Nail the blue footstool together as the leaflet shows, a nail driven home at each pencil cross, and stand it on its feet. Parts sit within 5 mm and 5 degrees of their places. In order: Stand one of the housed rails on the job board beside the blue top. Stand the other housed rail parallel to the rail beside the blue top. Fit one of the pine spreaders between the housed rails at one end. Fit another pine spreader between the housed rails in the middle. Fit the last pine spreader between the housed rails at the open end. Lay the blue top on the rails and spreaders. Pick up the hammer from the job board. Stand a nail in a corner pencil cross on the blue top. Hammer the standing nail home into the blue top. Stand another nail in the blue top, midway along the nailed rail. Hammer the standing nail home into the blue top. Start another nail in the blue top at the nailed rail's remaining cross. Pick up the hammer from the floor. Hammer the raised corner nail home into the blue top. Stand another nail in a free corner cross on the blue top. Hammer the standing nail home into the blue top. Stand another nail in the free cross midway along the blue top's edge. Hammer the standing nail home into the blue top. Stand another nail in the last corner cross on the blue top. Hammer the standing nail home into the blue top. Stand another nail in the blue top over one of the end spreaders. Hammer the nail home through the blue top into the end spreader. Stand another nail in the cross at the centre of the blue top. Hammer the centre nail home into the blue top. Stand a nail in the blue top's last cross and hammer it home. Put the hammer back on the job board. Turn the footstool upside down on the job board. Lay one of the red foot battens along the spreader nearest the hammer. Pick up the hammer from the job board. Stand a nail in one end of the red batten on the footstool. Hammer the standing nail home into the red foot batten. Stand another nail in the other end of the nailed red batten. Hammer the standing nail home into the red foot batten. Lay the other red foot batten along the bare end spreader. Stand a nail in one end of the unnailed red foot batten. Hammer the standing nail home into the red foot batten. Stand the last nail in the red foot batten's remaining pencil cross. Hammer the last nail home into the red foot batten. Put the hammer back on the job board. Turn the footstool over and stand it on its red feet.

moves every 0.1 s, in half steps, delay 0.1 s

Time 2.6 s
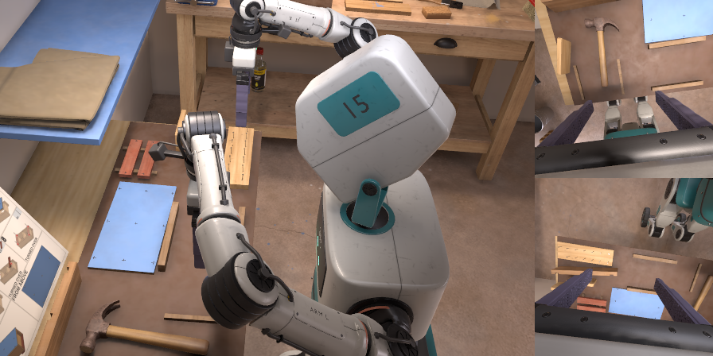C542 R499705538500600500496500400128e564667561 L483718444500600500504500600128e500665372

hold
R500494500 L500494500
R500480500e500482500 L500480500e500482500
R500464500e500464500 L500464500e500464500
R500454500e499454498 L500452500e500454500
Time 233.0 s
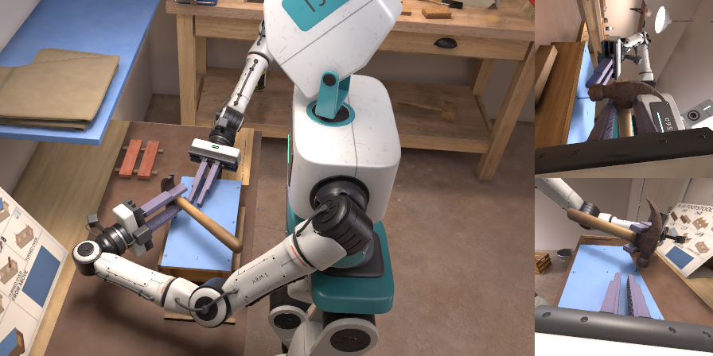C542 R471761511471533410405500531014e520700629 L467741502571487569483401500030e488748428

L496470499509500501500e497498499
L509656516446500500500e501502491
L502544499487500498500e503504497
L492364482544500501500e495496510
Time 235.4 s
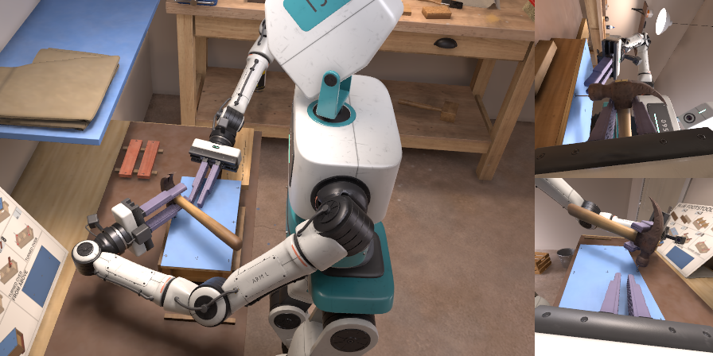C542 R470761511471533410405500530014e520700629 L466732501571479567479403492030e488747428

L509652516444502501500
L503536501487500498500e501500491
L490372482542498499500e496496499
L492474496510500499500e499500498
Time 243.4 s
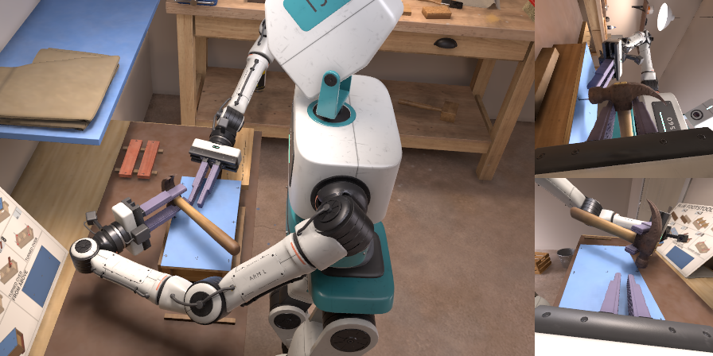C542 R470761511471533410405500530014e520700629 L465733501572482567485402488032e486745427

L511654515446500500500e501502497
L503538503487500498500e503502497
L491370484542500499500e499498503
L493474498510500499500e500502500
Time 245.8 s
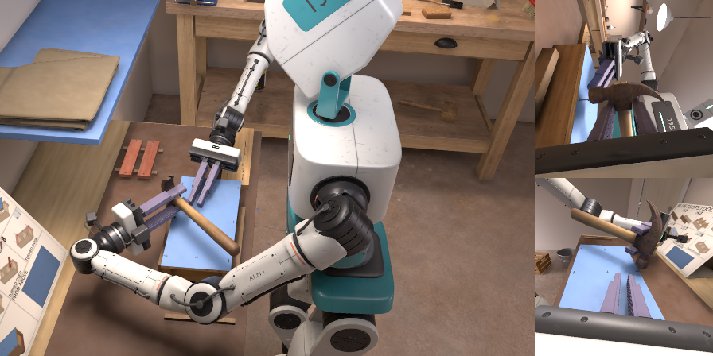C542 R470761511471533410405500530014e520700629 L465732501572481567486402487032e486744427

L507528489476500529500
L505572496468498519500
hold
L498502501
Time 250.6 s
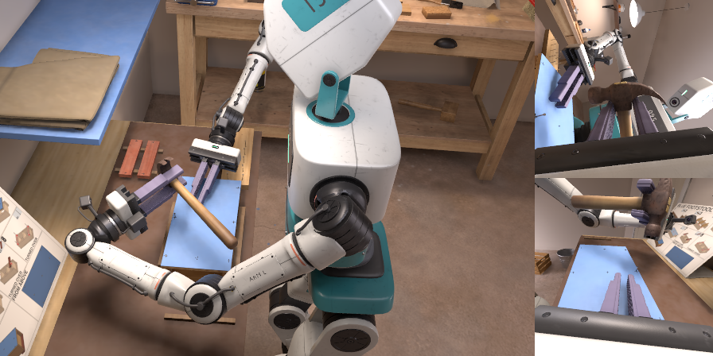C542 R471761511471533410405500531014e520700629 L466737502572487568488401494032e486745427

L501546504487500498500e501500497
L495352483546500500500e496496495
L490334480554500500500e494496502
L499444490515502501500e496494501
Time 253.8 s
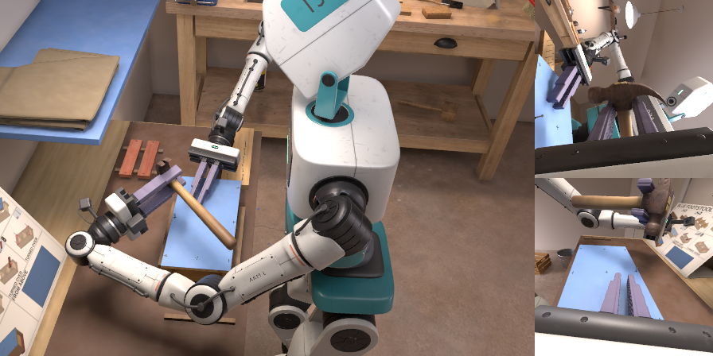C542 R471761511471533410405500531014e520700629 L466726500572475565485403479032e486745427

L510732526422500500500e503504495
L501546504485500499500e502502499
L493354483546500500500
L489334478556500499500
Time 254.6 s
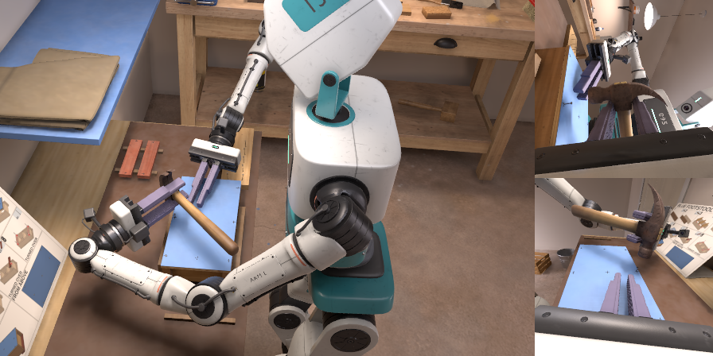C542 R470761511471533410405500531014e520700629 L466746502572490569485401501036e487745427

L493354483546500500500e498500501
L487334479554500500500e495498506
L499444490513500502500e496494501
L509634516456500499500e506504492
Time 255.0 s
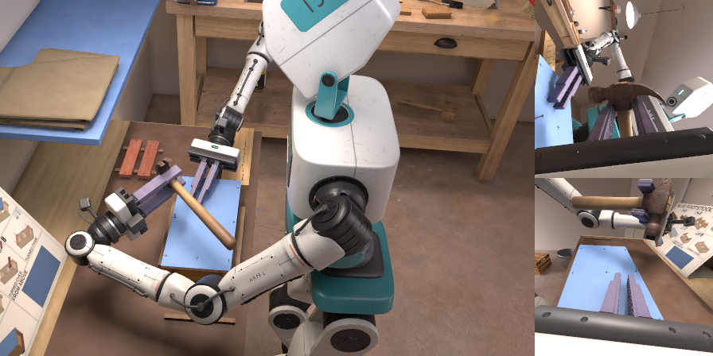C542 R471761511471533410405500531014e520700629 L465726500572476565486403480032e486745427

L510730526424500499500e503504497
L501546504485500499500e501502497
L493354483546500500500e498498501
L489334478554500500500
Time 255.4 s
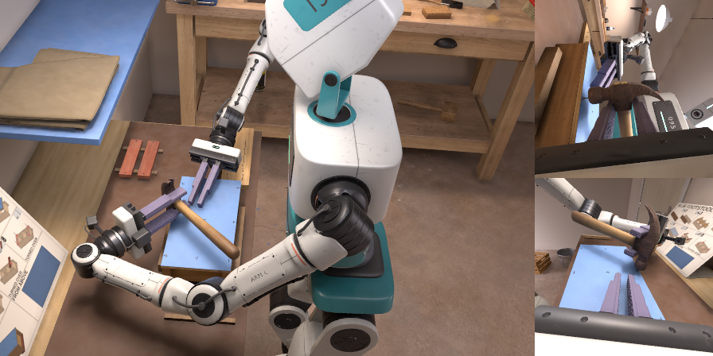C542 R470761511471533410405500530014e520700629 L466734501571479567484402486032e487746427

L499444490513502502500
L507634517454500500500
L508730527424500499500
L501546504487500498500e503502497
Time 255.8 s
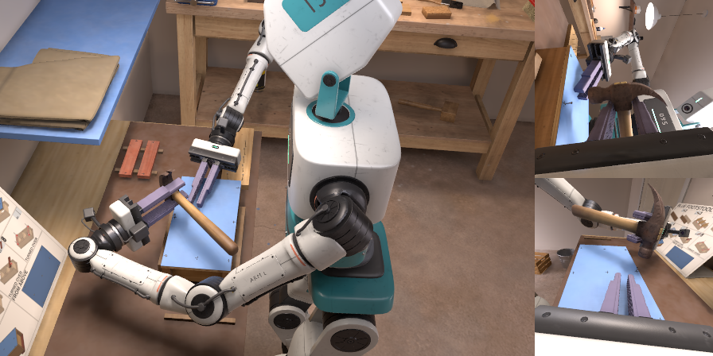C542 R470761511471533410405500531014e520700629 L466746502572490569485401501036e487746428

L495352483546500500500e498496494
L489334478554500500500
L499444490515500501500
L507634517454500500500
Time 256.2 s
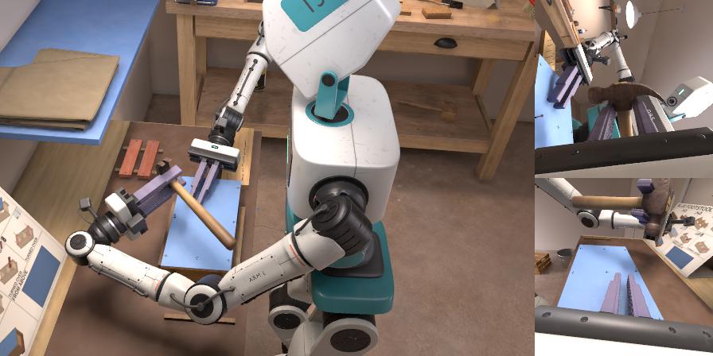C542 R471761511471533410405500531014e520700629 L466726500572475565486403479032e486745427

L510730526422500500500
L501546504487500498500e501502497
L493352483546500500500e497496499
L488334481554500498500e497498503
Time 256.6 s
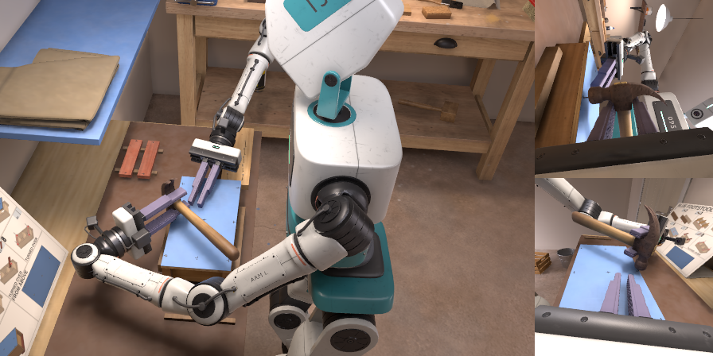C542 R470761511471533410405500530014e520700629 L466734501571479567484402487032e487746427

L499444490515500501500
L509634516456500499500
L510728526424500499500
L501546504485500499500e501500497
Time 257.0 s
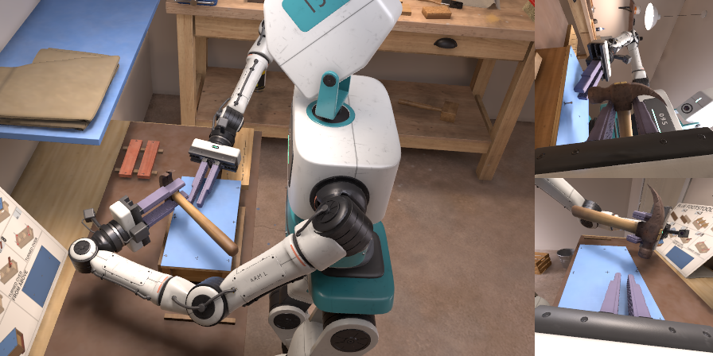C542 R470761511471533410405500531014e520700629 L466747502572490569484401501037e487746428

L493352483546500500500e497494497
L488334481556500499500
L499444490515502501500
L509632516454500500500
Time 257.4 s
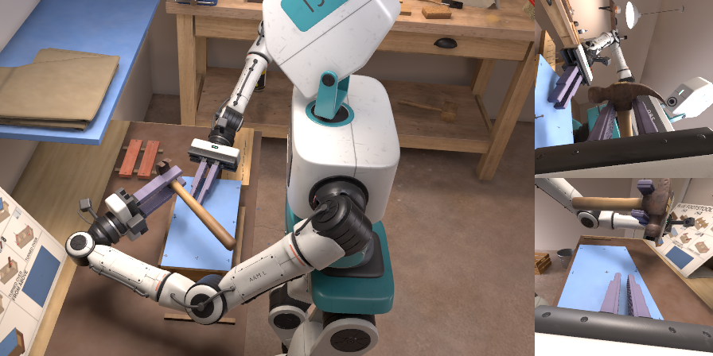C542 R471761511471533410405500531014e520700629 L466727500572475565485403479032e486745428

L510728526422500500500
L501546504487500498500e501500496
L493354483546500500500e497496497
L487334479554500500500
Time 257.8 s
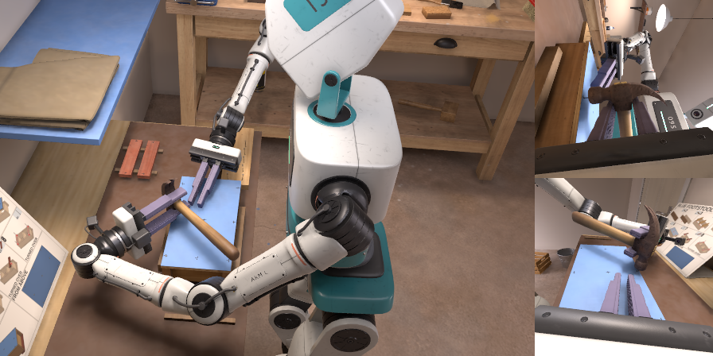C542 R470761511471533410405500530014e520700629 L466734501571479567484402487032e487746427

L499444490515500501500
L507634517456500499500
L510730526424500499500
L501544504485500499500e501500496
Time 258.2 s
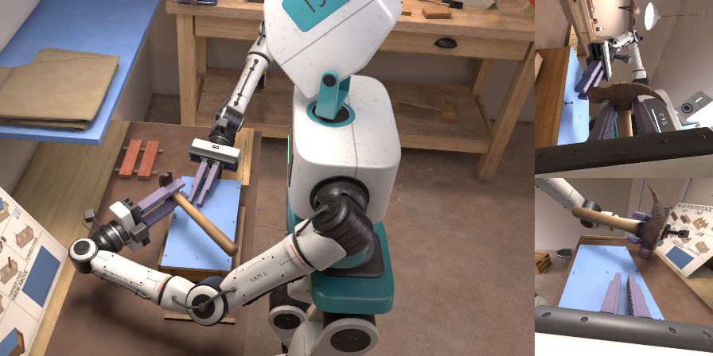C542 R470761511471533410405500531014e520700629 L466747502572490569485401501037e487746428

L495360483541500504500e495494491
L490382482530500516500e489484485
L501504491478500530500e487472471
L503552497469498520500
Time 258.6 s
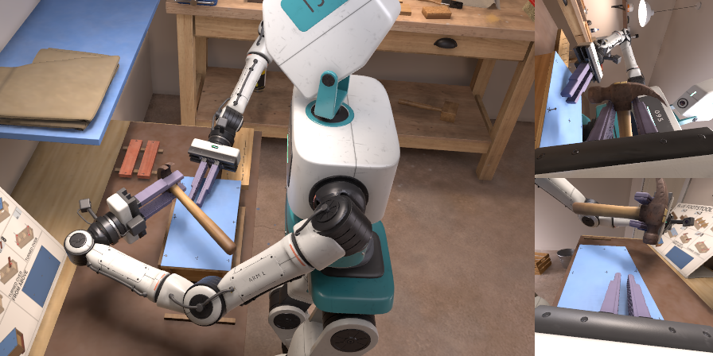C542 R471761511471533410405500531014e520700629 L466734500573494568497400495032e485743424

hold
hold
hold
hold
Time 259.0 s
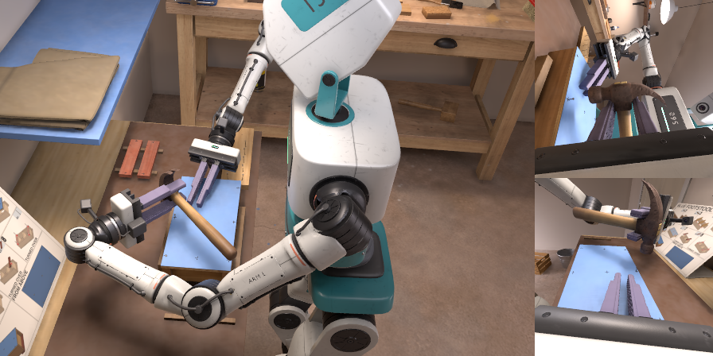C542 R470761511471533410405500531014e520700629 L466737500573500569500400500032e485742423

hold
hold
L498498501
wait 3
L502450499526504481500
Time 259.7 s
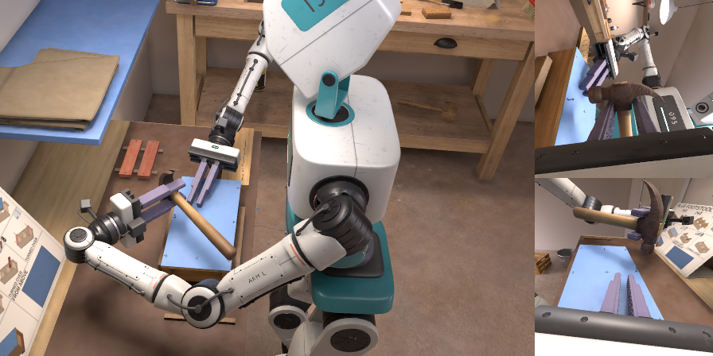C542 R470761511471533410405500531014e520700629 L466737500573500569500400500032e485742423

L501410496546504467500
L498434494534504475500
L500500500503502491500
L507642521453500498500
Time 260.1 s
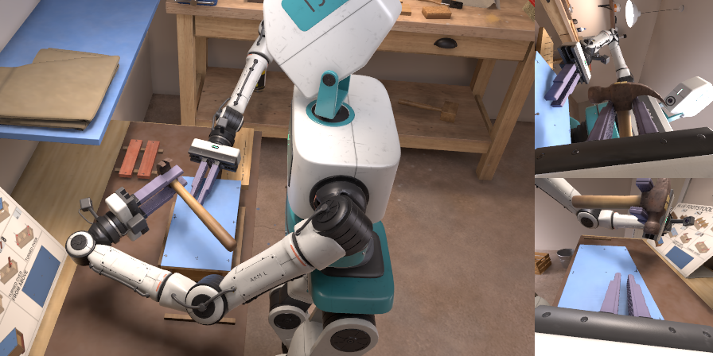C542 R470761511471533410405500531014e520700629 L466726499572475564483403480032e487746428

L511732528423498501500e504504492
L503548503485500499500e501502491
L492356482544500501500e499500496
L487336479554500500500e497498505
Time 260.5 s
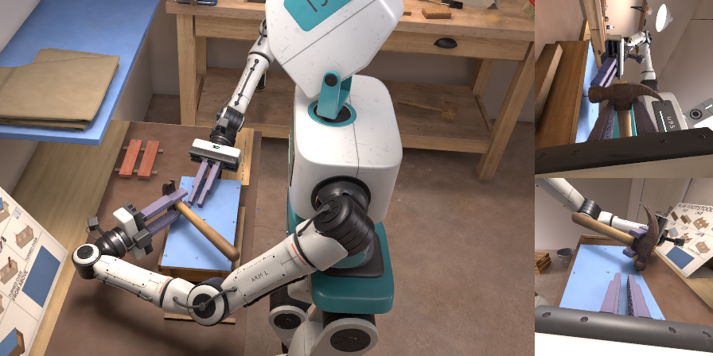C542 R470761511471532410405500530014e520700629 L466734501572479566483402488032e487747427

L499446490515500501500e496494501
L509634516453500498500e504504492
L510730526422500500500e503504495
L501546504485500499500e501502497
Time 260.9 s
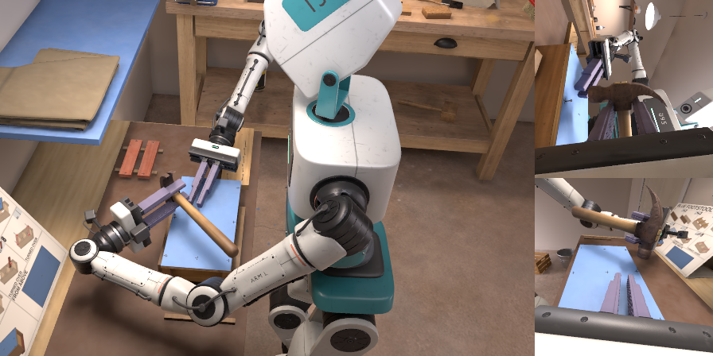C542 R470761511471533410405500531014e520700629 L467747502572489568483401502037e487746427

L493354483546500500500e498500501
L488336481554500500500
L497446490515500501500
L507632517456500499500
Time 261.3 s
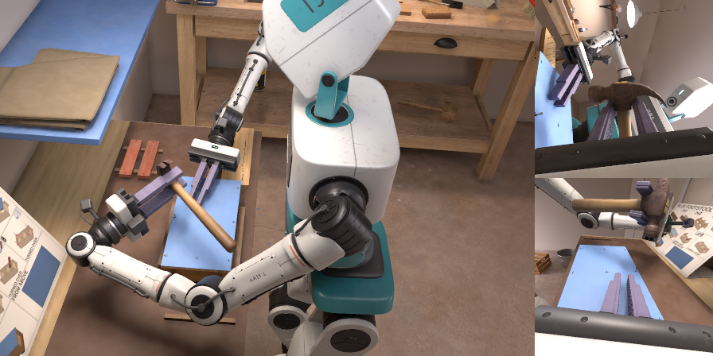C542 R471761511471533410405500531014e520700629 L466727500572475565484403480032e487746427

L510728526422500500500
L503546503485500499500e503500495
L493354483546500500500e499496496
L488334481556500497500e495496504
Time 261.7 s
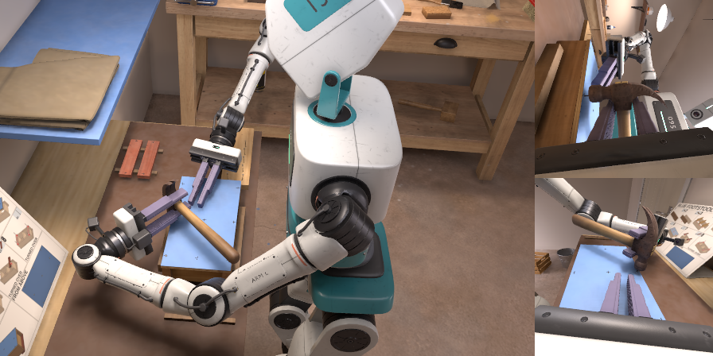C542 R470761511471532410405500530014e520700629 L466735501572479567483402488032e487746427

L499442490515502501500e496494501
L507632515454500500500e504504492
L508728527424500499500e505504496
L501546504487500498500e503502497
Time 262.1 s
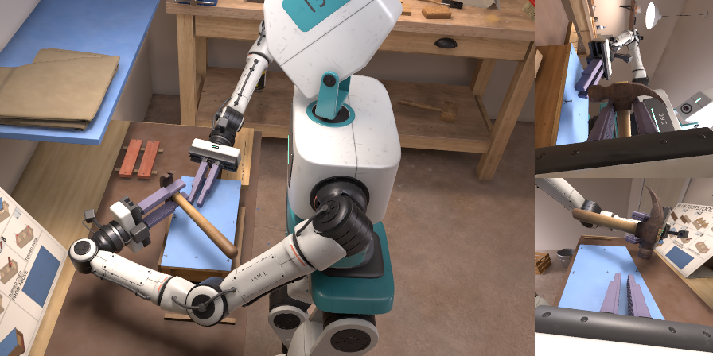C542 R470761511471533410405500531014e520700629 L467747502572489568483401502036e487746427

L495354483544500501500
L490336480554500500500
L499444490515500501500
L507632517454500500500
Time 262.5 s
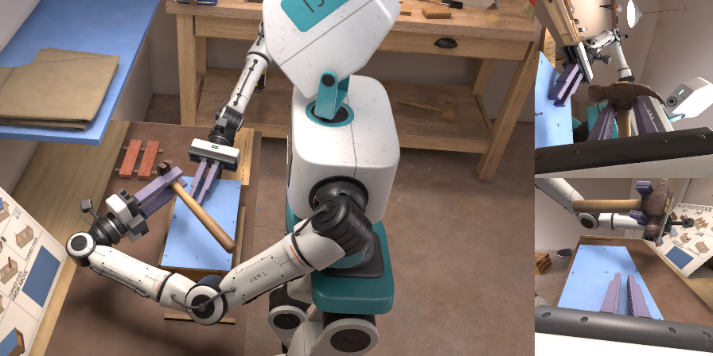C542 R471761511471533410405500531014e520700629 L466727500572475565484403481032e487746428

L508728527424500499500e503500495
L501546504487500498500e501498496
L495354483544500501500e499498498
L490334480554500500500
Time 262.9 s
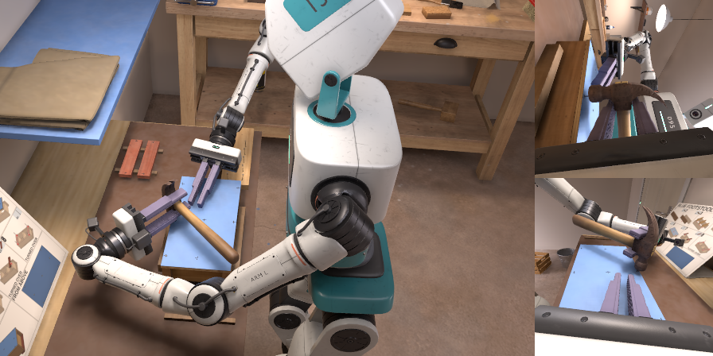C542 R470761511471533410405500530014e520700629 L466735501572479567483402488032e487746427

L499444490515500501500
L507634517454500500500
L508728527422500500500
L501544504485500499500e501500496
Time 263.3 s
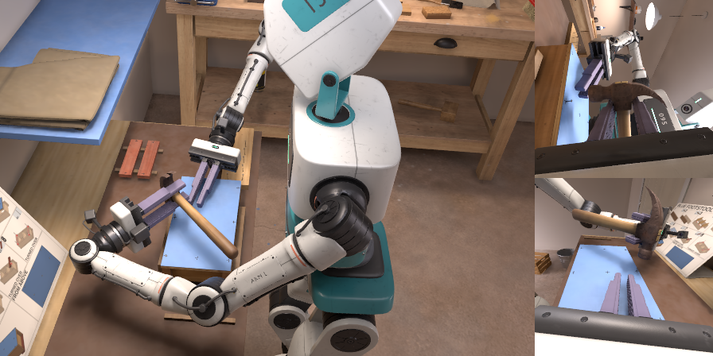C542 R470761511471533410405500531014e520700629 L467747502572490569483401503036e487746428

L494354481546500500500e498496494
L489336478556500499500
L499444492515502501500
L507632517454500500500
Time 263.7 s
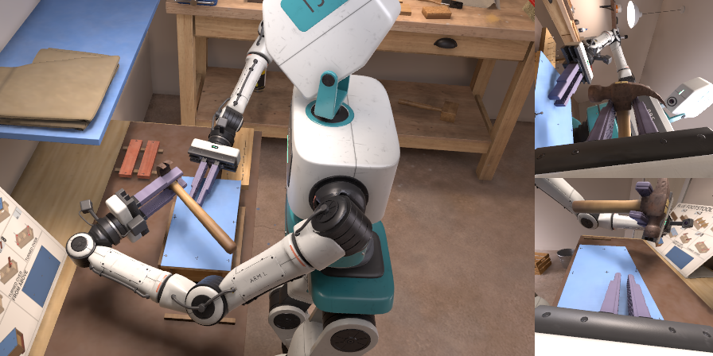C542 R471761511471533410405500531014e520700629 L466727500572475565484403481032e487746428

L508728527424500499500
L501546504487500498500e503502495
L495354483546500500500e498498494
L489334478554500498500
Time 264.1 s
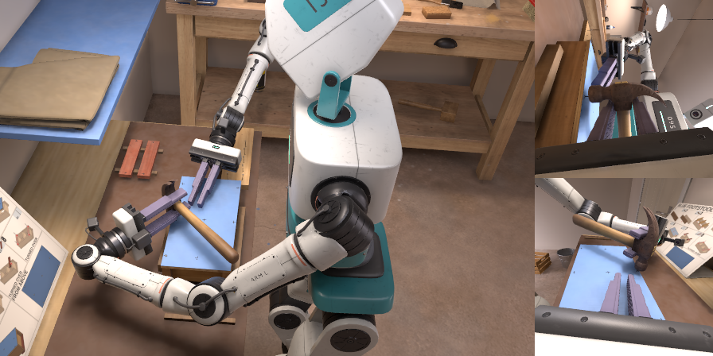C542 R470761511471533410405500530014e520700629 L466735501572479567483402488032e487747427

L499444490513500502500
L507634517454500500500
L511728528424500499500
L501546504487500498500e501500497
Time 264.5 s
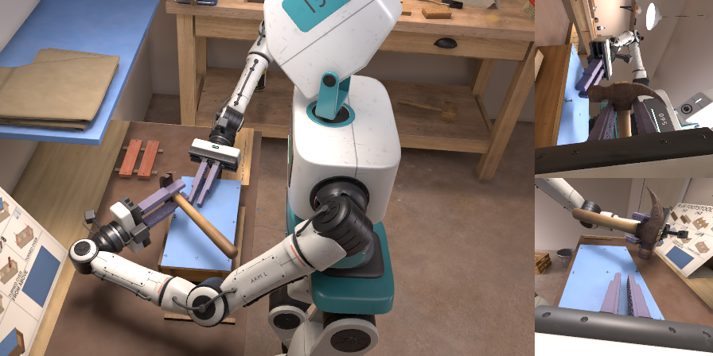C542 R470761511471533410405500531014e520700629 L467747502572490569483401503037e487746428

L495354483546500500500e497494497
L490334480554502500500
L499444492515502501500
L507632517456500499500
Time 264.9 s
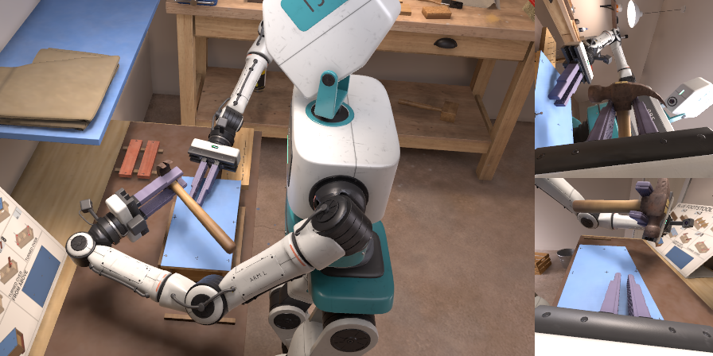C542 R471761511471533410405500531014e520700629 L466727500572475564484403481032e487746428

L510728526424498499500
L501546502485500499500e503502495
L495362483541500504500e496494493
L489382485530502516500
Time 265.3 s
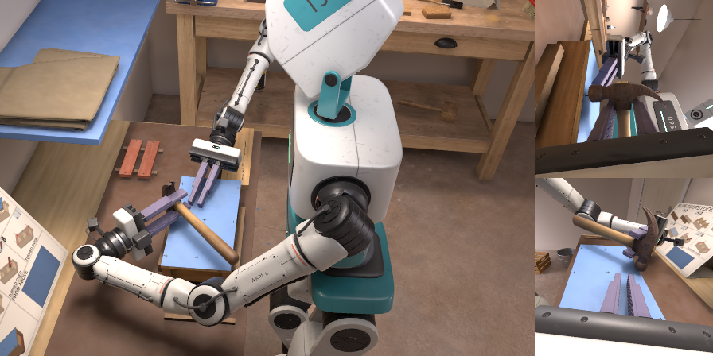C542 R470761511471533410405500530014e520700629 L466736501572481567484402489032e487746427

L500500494481500533500
L502548499472498524500
hold
L498500501498500501500
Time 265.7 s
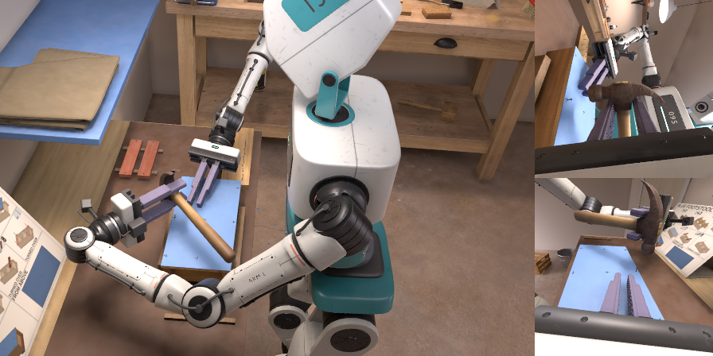C542 R470761511471533410405500531014e520700629 L466737500573500568500400500032e485743424

hold
L500490500503500497500
L499450498520502477500
L496414495535504459500
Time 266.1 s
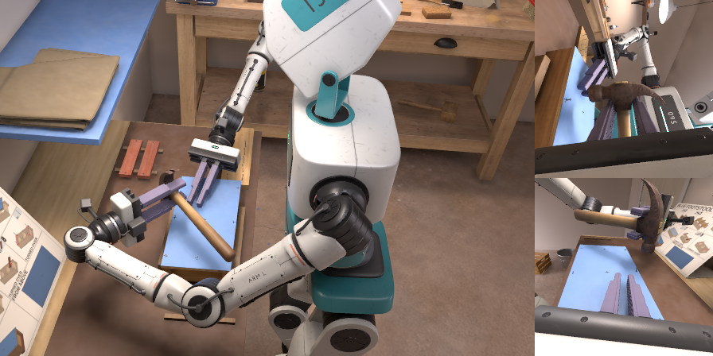C542 R470761511471533410405500531014e520700629 L466733500573491567493400494032e486743425

L496434495528502468500
L499500503502500487500
L507642521451500499500
L511732528423500501500e502502493
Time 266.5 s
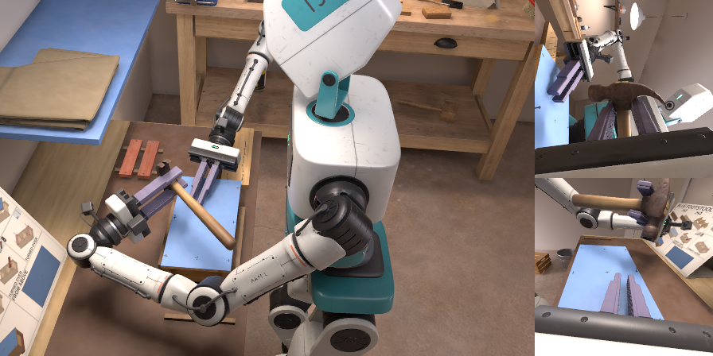C542 R470761511471533410405500531014e520700629 L466737501572484568479402498031e487746427

L503548503485500499500e501502491
L494352481548500499500e499500498
L489332478558500498500
L499446490515500501500
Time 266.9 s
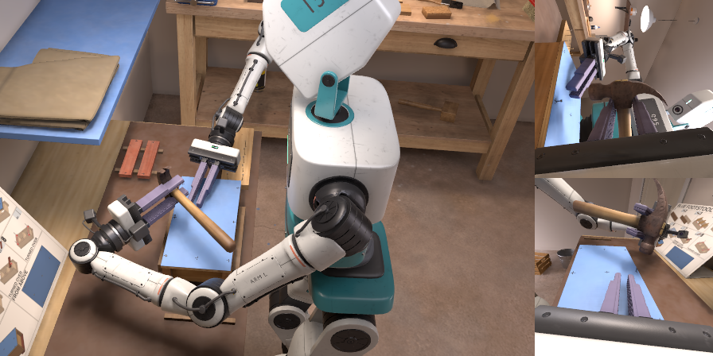C542 R470761511471533410405500530014e520700629 L465726500571474565479403484030e487746427

L507634517454500500500
L509730529424500499500
L501546504487500498500e501500497
L494354481544500501500e498496494
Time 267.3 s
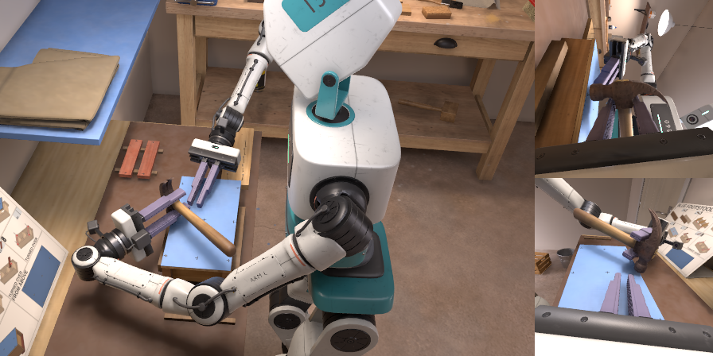C542 R471761511471533410405500531014e520700628 L467746502571489569479402506030e487746427

L489334478552500500500e496498501
L499446492513500502500e496496499
L507634517456500499500e503502491
L508728527424500499500e503502497
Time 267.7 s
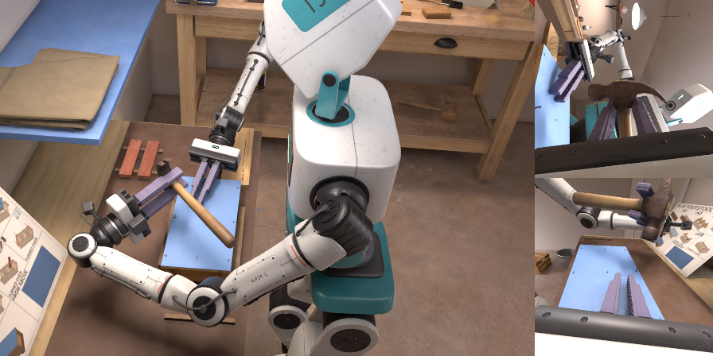C542 R471761511471533410405500531014e520700629 L466738501571484568480402498030e487746426

L501546504485500499500e502502499
L494354481546500500500
L489332478556500499500
L499444490515502501500
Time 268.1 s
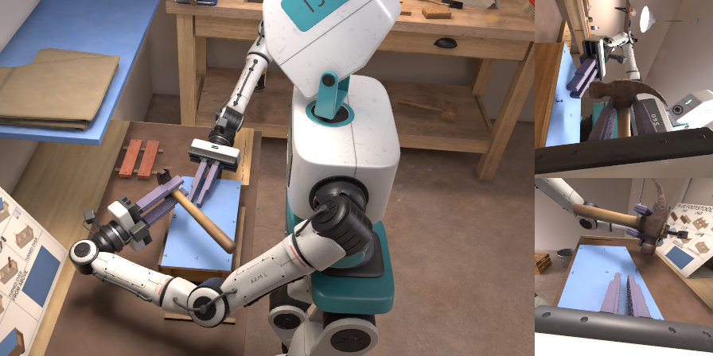C542 R470761511471533410405500530014e520700629 L465726500571474565479403484031e487746428

L507632517454500500500e503500489
L509728529422500500500e501500491
L501546504485500499500e503502495
L494354481547500502500e499500498
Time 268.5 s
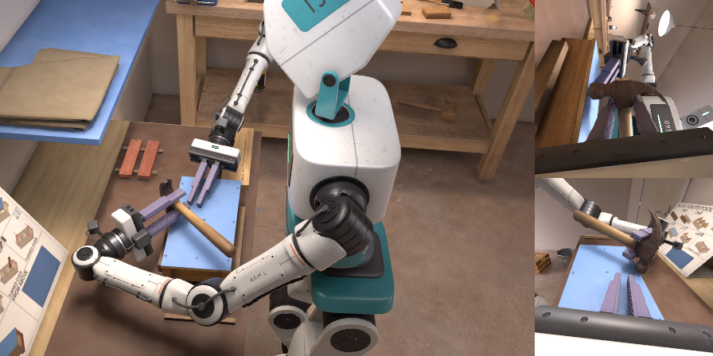C542 R471761511471533410405500531014e520700629 L467746502571490569479403507030e487746427

L488334476554500500500e497498503
L499446490513500502500
L508634518456500499500
L509728529424500499500
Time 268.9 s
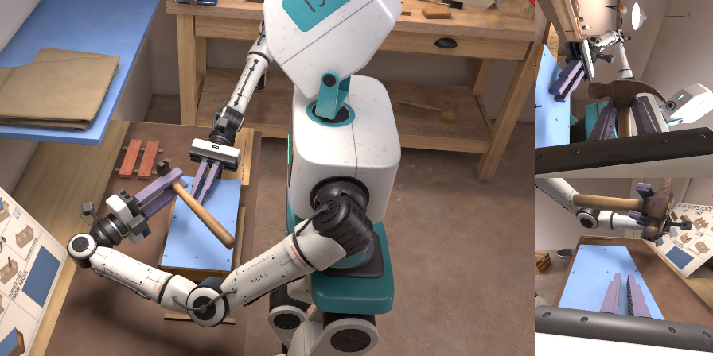C542 R471761511471533410405500531014e520700629 L466738501571484568480402498030e487746427

L501546504485500499500e501500496
L494354481546500500500e498496494
L489334478554500500500
L499444490515500501500
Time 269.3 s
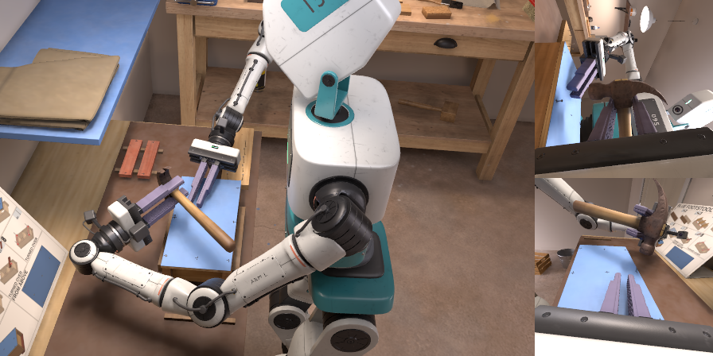C542 R470761511471533410405500530014e520700629 L465726500571474565479403485030e487746427

L507632517456500499500
L511730528424500499500
L501546504485500499500e501500497
L492354482544500501500e497496497
